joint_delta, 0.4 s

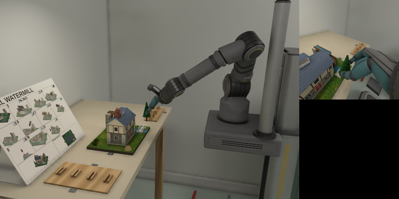R joints -108 39 -73 123 -20 40 151, 431 146 131, 58 8 -81, 15 -99 1, 12, tips 13 22 105, 12 56 106, 5 37 57. Torso joints 571. Base. Camera 116 1315 566, 24 -92 -30, -97 -26 1

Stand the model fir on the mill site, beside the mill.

R622630646212619700522488t500506499i501495499m500500500 B500500500
